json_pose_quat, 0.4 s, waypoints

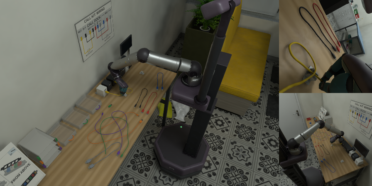R 545 171 853, -3 41 -91, -100 -3 2, 0, tips 15 41 125, 16 53 126, 6 45 63, -10 43 56, -22 42 51. Base. Camera -140 1181 2112, 32 -62 -72, -88 -47 0
{"arm": {"position": [0.545, 0.171, 0.853], "rotation": [0.139, -0.700, 0.683, 0.155], "gripper": 0.000, "thumb": [0.015, 0.041, 0.125], "index": [0.016, 0.053, 0.126], "middle": [0.006, 0.045, 0.063], "ring": [-0.010, 0.043, 0.056], "little": [-0.022, 0.042, 0.051]}, "base": [0.000, 0.000, 0.000]}

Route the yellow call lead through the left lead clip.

{"arm": {"position": [0.546, 0.173, 0.841], "rotation": [0.141, -0.697, 0.686, 0.153], "thumb": [0.016, 0.057, 0.119], "index": [0.019, 0.036, 0.119], "ring": [-0.010, 0.042, 0.056], "little": [-0.021, 0.041, 0.052]}}
